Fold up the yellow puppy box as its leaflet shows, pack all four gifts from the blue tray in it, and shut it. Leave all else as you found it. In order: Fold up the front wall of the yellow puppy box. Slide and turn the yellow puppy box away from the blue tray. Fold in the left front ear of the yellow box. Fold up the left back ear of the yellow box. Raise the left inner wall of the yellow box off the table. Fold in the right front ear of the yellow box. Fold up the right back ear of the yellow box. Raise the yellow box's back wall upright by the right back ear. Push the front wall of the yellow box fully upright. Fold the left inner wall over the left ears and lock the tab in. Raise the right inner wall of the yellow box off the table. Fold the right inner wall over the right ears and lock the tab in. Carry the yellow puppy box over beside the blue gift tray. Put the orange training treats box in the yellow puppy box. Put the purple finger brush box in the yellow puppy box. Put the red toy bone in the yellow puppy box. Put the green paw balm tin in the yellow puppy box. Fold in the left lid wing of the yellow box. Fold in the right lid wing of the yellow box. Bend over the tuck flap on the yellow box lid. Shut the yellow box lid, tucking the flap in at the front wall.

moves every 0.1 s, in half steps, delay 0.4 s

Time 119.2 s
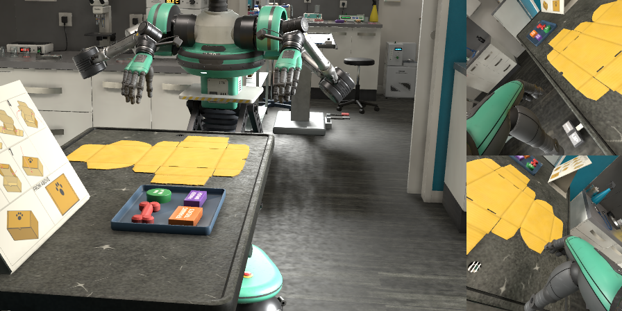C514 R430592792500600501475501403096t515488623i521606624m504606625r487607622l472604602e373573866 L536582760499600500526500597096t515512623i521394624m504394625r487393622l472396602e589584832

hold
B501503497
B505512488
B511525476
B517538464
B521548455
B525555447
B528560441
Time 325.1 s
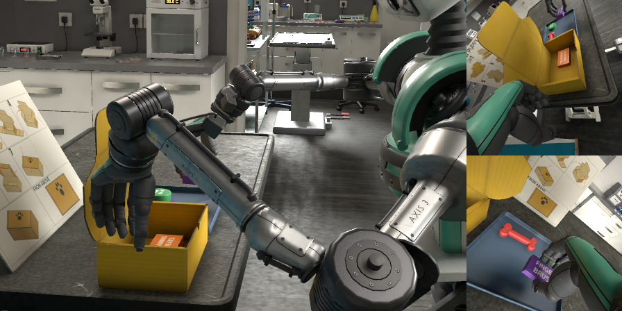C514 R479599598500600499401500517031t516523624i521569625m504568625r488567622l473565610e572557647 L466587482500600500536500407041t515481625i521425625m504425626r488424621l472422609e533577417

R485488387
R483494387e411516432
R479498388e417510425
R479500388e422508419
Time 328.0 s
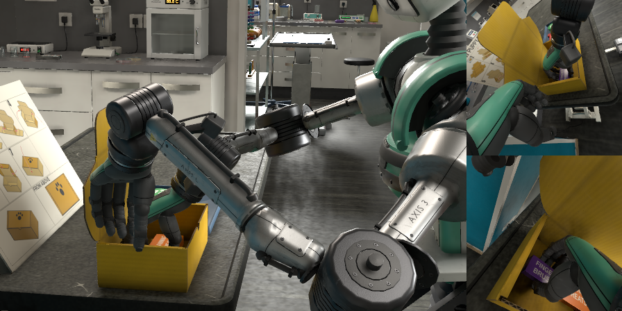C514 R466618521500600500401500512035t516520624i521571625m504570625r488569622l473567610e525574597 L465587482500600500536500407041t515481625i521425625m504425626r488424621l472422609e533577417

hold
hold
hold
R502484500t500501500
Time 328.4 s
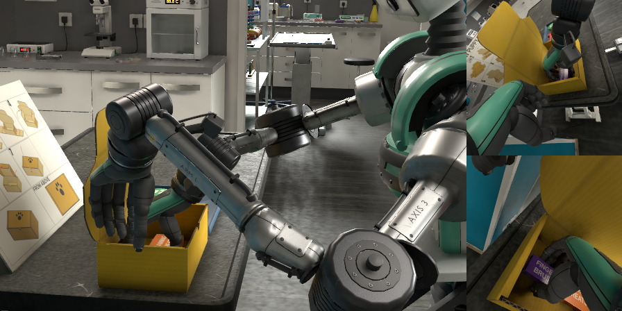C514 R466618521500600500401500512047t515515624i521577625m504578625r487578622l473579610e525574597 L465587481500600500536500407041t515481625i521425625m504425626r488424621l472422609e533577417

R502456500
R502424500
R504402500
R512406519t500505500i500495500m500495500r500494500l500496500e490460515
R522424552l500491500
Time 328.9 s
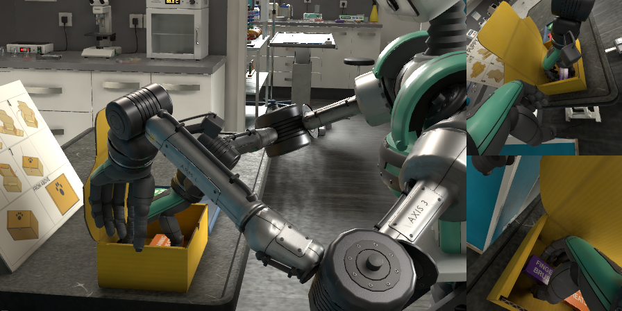C514 R467616521500600500401500512048t515515624i521578625m504578625r487579622l473581610e525573597 L465587482500600500536500407041t515481625i521425625m504425626r488424621l472422609e533577417

R527454589t500505500i500495500m500495500r500494500l500497500
R525480610t500504500i500496500m500495500r500496500l500497500
R522496618t500499500i499500500m500499500l500498500
R522502618t500505499i500498499m500498499e566494599
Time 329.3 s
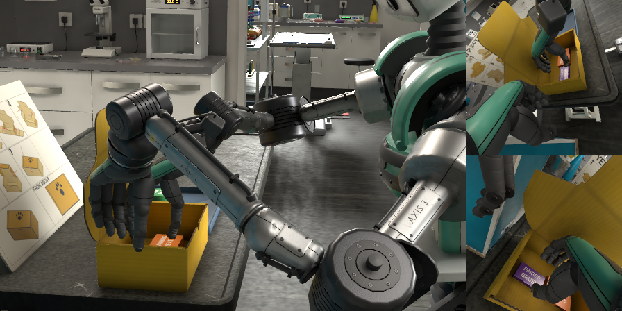C514 R468598523500600500401500512042t515518624i521575625m504576626r487576622l473579610e524567601 L465587481500600500536500407041t515481625i521425625m504425626r488424621l472422609e533577417

R522502616502500500500t500502500i500498500m500499500l500500499e572488594
R522502616t500503500i500499500l500499500e579486589
R516502615t500507499i500496500m500497500e582486579
R503500610500498500500t500501500i500501500m500499500l500499500e578482567
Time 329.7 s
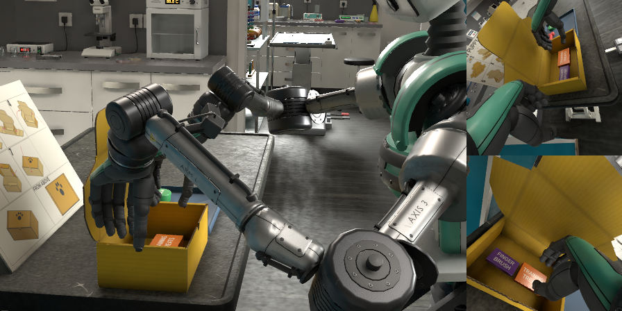C514 R473594544500600499401500512035t515521624i521572625m504571625r488571622l473573610e534566620 L465587482500600500536500407041t515481625i521425625m504425626r488424621l472422609e533577417

R477504597500496500500t500498500i500500501m500501500e558484544
R441508581500494500500e524492517
R411508569500492500500m500501500e494496497
R399512562500492500500
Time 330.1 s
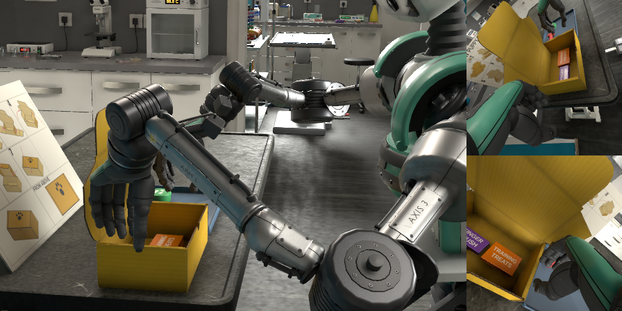C514 R476594567500600500401500512026t515527624i521568625m504569625r488571622l473572609e550563636 L465587482500600500536500407041t515481625i521425625m504425626r488424621l472422609e533577417

R419510550500494500500
R457504525
R489498507
hold
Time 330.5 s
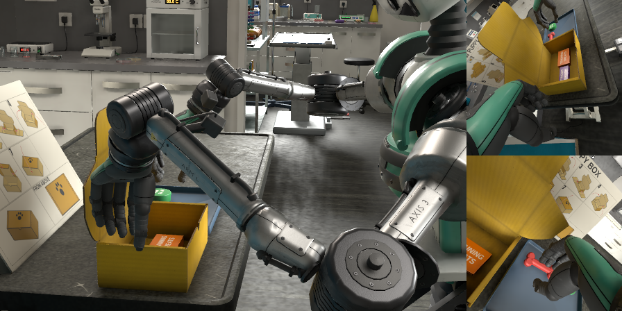C514 R464596583500600499400500507031t515524624i521569626m504570625r488571622l473572609e551562637 L466587482500600500536500407041t515481625i521425625m504425626r488424621l472422609e533577417

hold
R498532498500498500500
R498566500
R498586502
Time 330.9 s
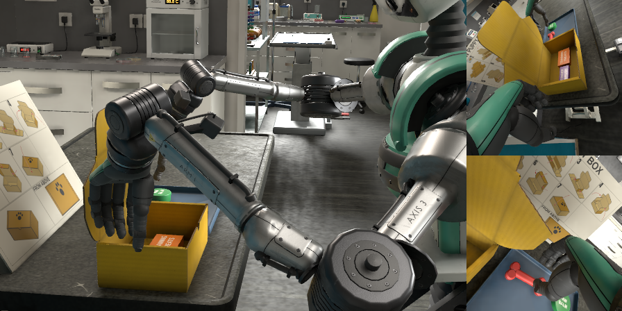C514 R456597588500600499400501505031t515524624i521569626m504570625r488571622l473572609e550562636 L465587482500600500535500407041t515481625i521425625m504425626r488424621l472422609e533577417

R498580502
R500562500
R502544500
R500522500
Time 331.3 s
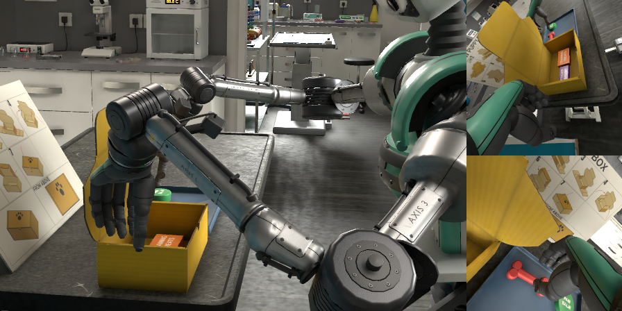C514 R456603588501600499400501504031t515524624i521569626m504570625r488571622l473572609e550564636 L465587481500600500536500407041t515481625i521425625m504425626r488424621l472422609e533577417

hold
hold
Rt500502500i500495499m500497500r500496500l500497500
Rt500504500i500493499m500495500r500494500l500495500
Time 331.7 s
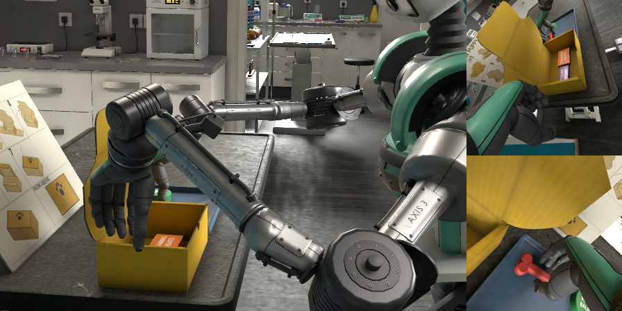C514 R456616589500600499400500504031t515524624i521569626m504570625r488571622l473572609e552569635 L465587482500600500536500407041t515481625i521425625m504425626r488424621l472422609e533577417

Ri500494500m500495500r500494500l500495500
Rt500503500i500496500m500495500r500494499l500495500
Rt500503500i500495500m500495500r500494500l500495500
Rt500503500i500495500m500495500r500494500l500495500
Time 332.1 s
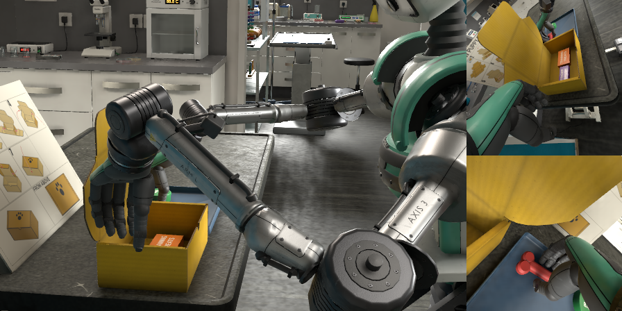C514 R456617588500600499400500504027t515525624i521567625m504568625r488568622l473570609e552569635 L465587482500600500536500407041t515481625i521425625m504425626r488424621l472422609e533577417

Rt500504500i500495500m500495500r500495500l500495500
Rt500499500i500500499m500495500r500499500l500495500
Ri500501500m500495500l500495500
Rt500505499i500496499m500499499r500499499l500494500
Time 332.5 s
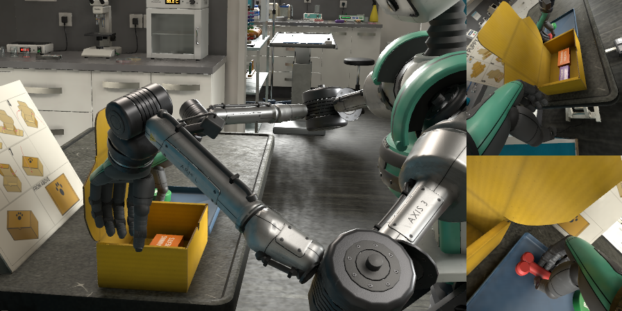C514 R456617588500600499400500504016t515529624i521560626m504561625r487560622l473563609e552569635 L465587482500600500536500407041t515481625i521425625m504425626r488424621l472422609e533577417

Rt500512498i500493499m500499499r500498499l500496500
Rt501517496i500491498
R500498500i499491497m500497498
R500486500m500496498
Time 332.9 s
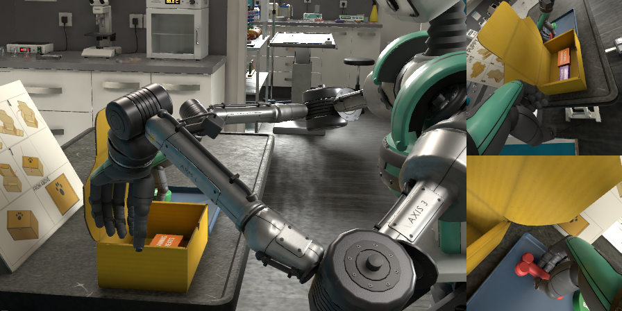C514 R456617588500600499400500504015t516527624i521559626m504557626r487558622l472556609e552569635 L465587482500600500536500407041t515481625i521425625m504425626r488424621l472422609e533577417

R506470499r500498499e501484506
R533448492e514474518
R564436480
R579430467502502500500
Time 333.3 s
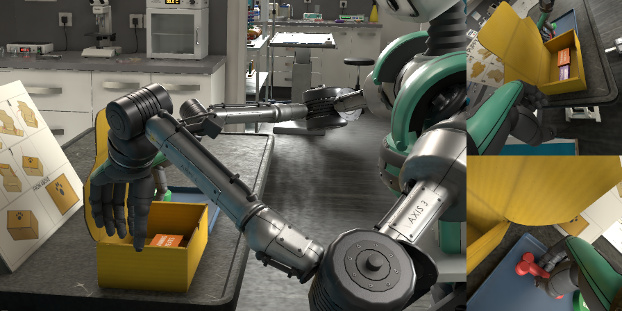C514 R456617588500600499400500504013t516530625i521558626m504558625r487558621l472554609e552569635 L465587482500600500536500407041t515481625i521425625m504425626r488424621l472422609e533577417

R577434455500504500500
R569440435500510500500
R555448421500512498500
R525466402500508498500
